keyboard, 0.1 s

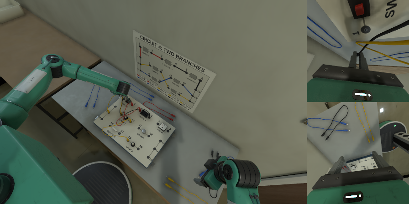R 249 644 77, -12 99 13, -73 0 -68, 90. L -195 851 640, -29 77 56, -89 0 -47, 9. Base. Camera 898, 5 84 53, 100 -6 0

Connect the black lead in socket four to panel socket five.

L> d14 r17 s13 k3 l1 x9
